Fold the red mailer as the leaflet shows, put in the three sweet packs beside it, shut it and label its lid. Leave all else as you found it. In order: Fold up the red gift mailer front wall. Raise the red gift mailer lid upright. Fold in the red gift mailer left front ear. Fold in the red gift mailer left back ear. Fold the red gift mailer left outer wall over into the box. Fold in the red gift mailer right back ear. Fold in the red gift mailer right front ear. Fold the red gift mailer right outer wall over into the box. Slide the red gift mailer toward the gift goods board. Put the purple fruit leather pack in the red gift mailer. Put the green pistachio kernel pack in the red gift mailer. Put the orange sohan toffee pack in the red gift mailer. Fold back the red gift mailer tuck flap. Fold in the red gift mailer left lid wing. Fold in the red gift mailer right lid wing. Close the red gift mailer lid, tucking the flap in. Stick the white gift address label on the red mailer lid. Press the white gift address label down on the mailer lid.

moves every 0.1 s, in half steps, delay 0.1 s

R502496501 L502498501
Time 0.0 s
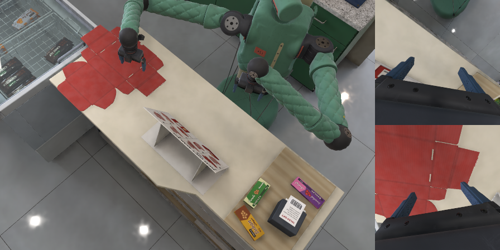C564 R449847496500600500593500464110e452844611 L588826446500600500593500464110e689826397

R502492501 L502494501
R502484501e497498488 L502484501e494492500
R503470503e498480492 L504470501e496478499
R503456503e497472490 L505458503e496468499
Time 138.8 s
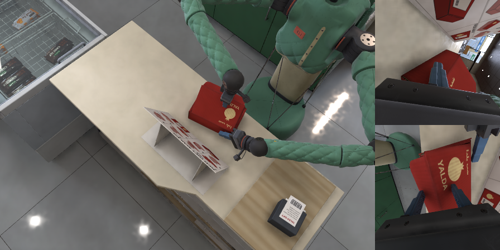C564 R567834444504600508453509412065e516770557 L560863413427547550459412522000e723806374

R504522507461500518500 L501498502
R502522506464500520494
R501522504464500520500
R501520504462500520494
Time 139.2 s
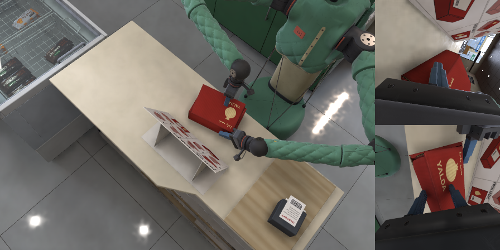C564 R568838445489597480455478414055e513772567 L560863413427547550459412522000e723806374

R501520502463500518500
R501516502467500517497e491522521
R501518504471502516500e491524515
R501516504474502513500e492528510
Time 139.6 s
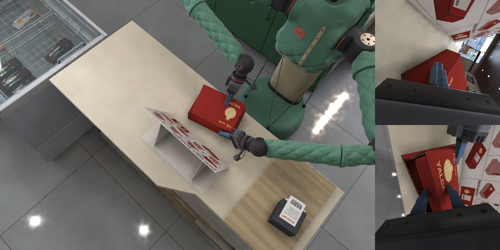C564 R568843445477587456460450423047e511776573 L560863413427547550459412522000e723806374

R503516505482500509500
R504518507489500507503
R504518509495500503500
R504516509500500500504
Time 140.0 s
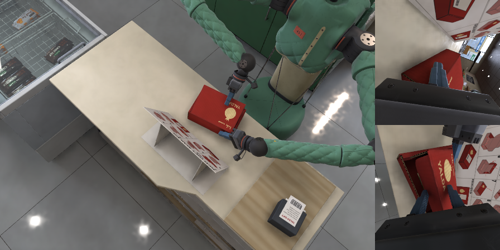C564 R569846446471579446463439430050e510780575 L560863413427547550459412522000e723806374

R504514507504500499500
R503510505504500499497
R501504504
hold
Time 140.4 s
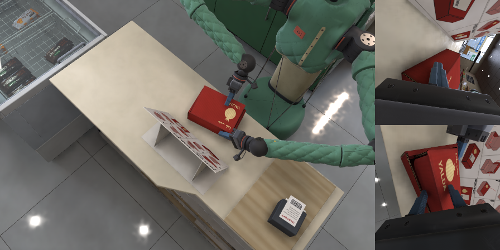C564 R569849447472580447463440429051e510781575 L560863413427547550459412522000e723806374

hold
hold
hold
R503502505505500497508
R505504511513500493524
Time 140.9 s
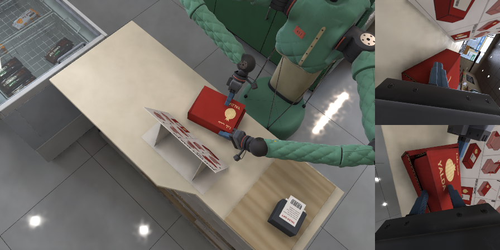C564 R570849448473581448462442428050e510781575 L560863413427547550459412522000e723806374

R508506516518500491500
R511508520524500488524e506488482 L502496501
R512508522531500484500 L508494498
R511510520538500480500 L514490490
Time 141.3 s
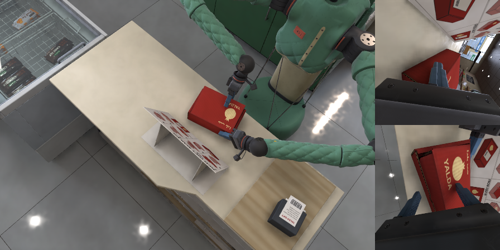C564 R571851451481591463457459420087e511778573 L561863413427547550459412522000e723806374

R511520518545500476500 L525486477
R507524513549500475500 L537482466
R506520507540500479500 L546476461
R503510503525500485500 L552470462
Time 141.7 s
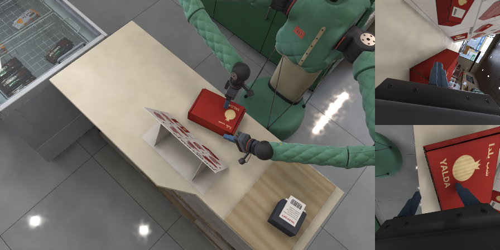C564 R573856454497600495453494412087e512779564 L568860406427547550459412522000e732806373

R498488499510500489500 L565456471
R490468492499500490460 L580442481498502499532
R471450485494500485460e496506516 L586434498483508492500
R449442478488500478460e490514534 L588432512467516484500e551428512
